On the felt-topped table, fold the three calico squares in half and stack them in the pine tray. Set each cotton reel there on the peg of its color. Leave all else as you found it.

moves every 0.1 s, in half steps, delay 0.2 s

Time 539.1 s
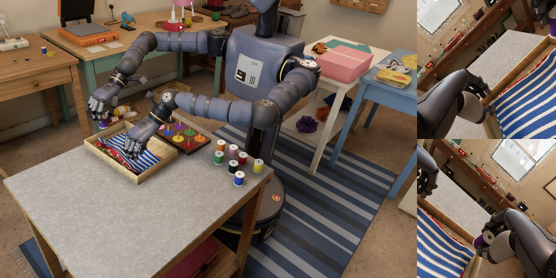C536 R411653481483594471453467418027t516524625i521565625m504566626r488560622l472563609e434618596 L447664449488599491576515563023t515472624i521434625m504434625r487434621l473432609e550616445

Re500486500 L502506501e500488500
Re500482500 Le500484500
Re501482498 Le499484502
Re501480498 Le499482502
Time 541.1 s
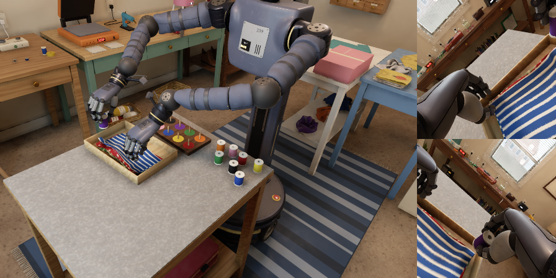C536 R411653481483594471453467418027t516524625i521565625m504566626r488560622l472563609e436599594 L447664449489599491576514563023t515472624i521434625m504434625r487434621l473432609e548600450

Re505476495 L500502500e497474510
Re505476495 Le497476512
Re505476495 Le497476512
Re507478496 Le497476512
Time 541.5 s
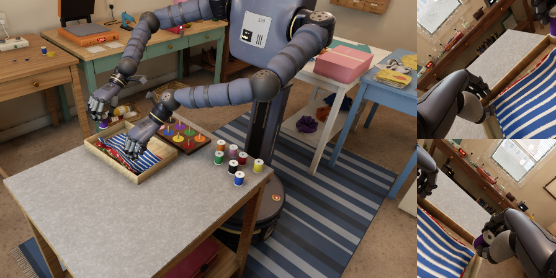C536 R411653481484594471453467418027t516524625i521565625m504566626r488560622l472563609e438595592 L447664449488599491576514563023t515472624i521434625m504434625r487434621l473432609e547595453

Re507478496 Le497474512
Re508478494 Le496476514
R500500500e508478494 Le496476514
Re508478494 Le494476513
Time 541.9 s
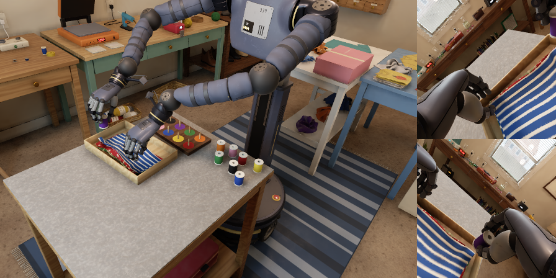C536 R411653481484594471453467418027t516524625i521565625m504566626r488560622l472563609e440590590 L447664449488599491576514563023t515472624i521434625m504434625r487434621l473432609e546590457

Re507482496 L500500500e495478511
Re505484497 Le498482508
Re502486499 Le498486506
Re502486499 Le498486506
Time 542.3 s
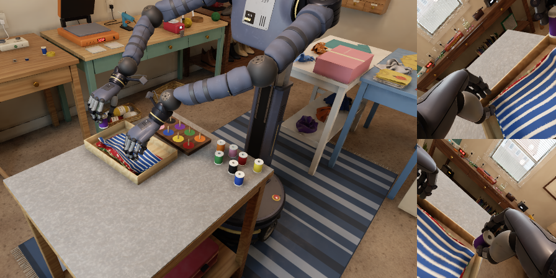C536 R411653481484594471453467418027t516524625i521565625m504566626r488560622l472563609e442587589 L448664449489599491576514563023t515472624i521434625m504434625r487434621l473432609e545587460

hold
Re500490500 Le500490500
L500500500
hold
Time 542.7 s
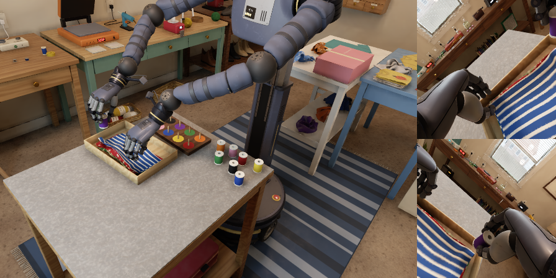C536 R411653481484594471453467418027t516524625i521565625m504566626r488560622l472563609e443586588 L448664449488599491576514563023t515472624i521434625m504434625r487434621l473432609e544585462

hold
hold
R505498503 L506498500501502498500t500506500i500494500m500494500r500494500l500494500
R511498507502498501500 L512496501503504497500t500512500i500487500m500487500r500488500l500488500
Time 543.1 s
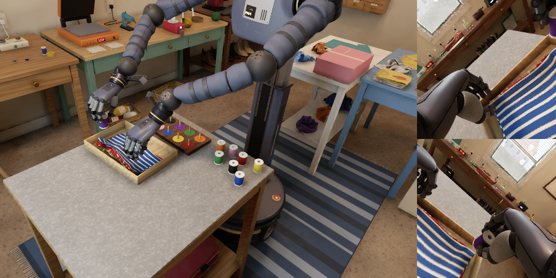C536 R411653481483594471453467418027t516524625i521565625m504566626r488560622l472563609e443586588 L448664449488599491576514563023t515472624i521434625m504434625r487434621l473432609e544585462

R518498511 L518492501503504497500i500489500
R522498512502498501500 L525488500503504495500t500507500
R527498514502496501500 L531484500504506493500
R533498517502494499500 L537482502506508493500
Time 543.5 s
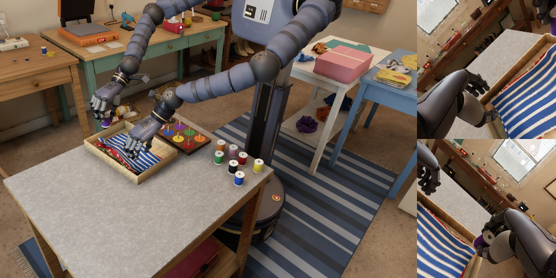C536 R414652483483594472454467417027t516524625i521565625m504566626r488560622l472563609e443586590 L451662449490599493578512561045t515483624i521423625m504422625r487422622l473420609e546584459

R537498523 L543482503506508493500
R541496524502496499500 L547480502506508491500
R545496525502494501500 L553480504506510491500
R549496526502492499500 L557484503504510493500e548466459
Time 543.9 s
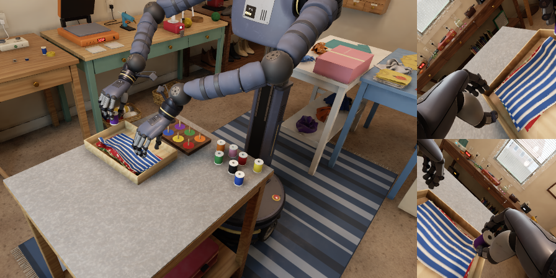C536 R421652487485595473457469416027t516524625i521565625m504566626r488560622l472563609e443585595 L459658449495600497582505557048t515484624i521422625m504421625r487422622l473420609e553580451

R550498528502492499500 L561492504503512495500
R550498528502492499500 L561496504503512497500
R550500528502494501500 L563500505501510498500
R551500526502494501500 L563500505500510500500
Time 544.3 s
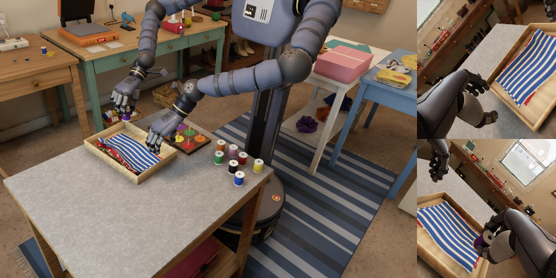C536 R432650493487596474461470413027t516524625i521565625m504566626r488560622l472563609e443584601 L472655450500600500586500551048t515484624i521422625m504421625r487422622l473420609e563575443

R551502526502494501500e500490523 L565504505501510498500
R551502526501494498500 L565504505501510498500
R551502526501494498500 L565502505500512500500
R553504527500492500500 L567504506500512500500e563482482
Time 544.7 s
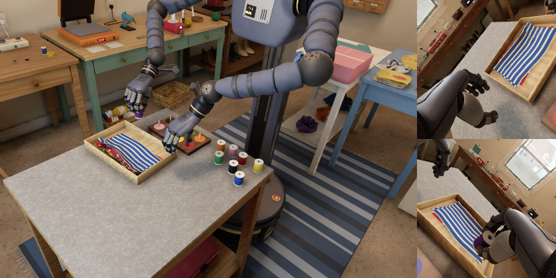C536 R443650498488596474465471411027t516524625i521565625m504566626r488560622l472563609e445584607 L486654451500600500590500544048t515484624i521422625m504421625r487422622l473420609e576574438

R552504529500492500500 L567502506500510500500e558480485
R554504529502492501500 L565502505500510500500
R557504528500494500500 L565502505502510499500
R557506528500494500500t499512497i500497499m500493497 L565504505502510499500
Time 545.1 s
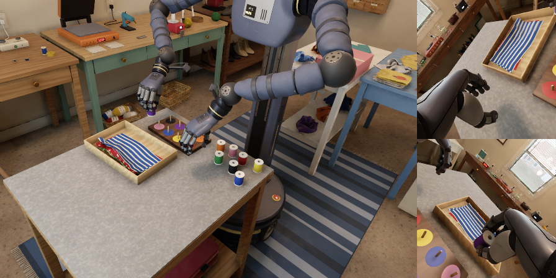C536 R456650505489596474471472409027t516524625i521565625m504566626r488560622l472563609e447585613 L501654452500600499593500536048t515484624i521422625m504421625r487422622l473420609e592571434

R555508527500492500500 L565504505500510500500
R553510527500492500500 L562504507500510500500
R551510526500494500500 L563504505500510500500
R548510523501494498500e506500510 L561504504500512500500
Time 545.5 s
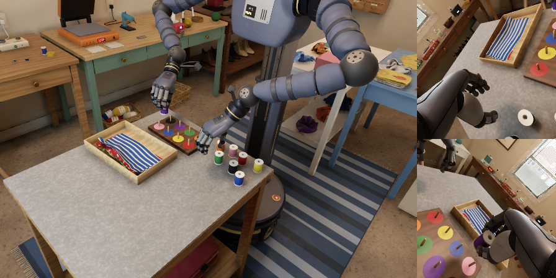C536 R466651510490596473475471407027t515524624i521566625m504566625r488560622l472563609e449586616 L514655453500600500596500529048t515484624i521422625m504421625r487422622l473420609e602570433

R542512520501494498500e502498507 L557506505501512498500
R535514518500494500500 L551510503501510498500
R529520514500494500500 L547518502502508501500
R524528511 L541524503502508501500
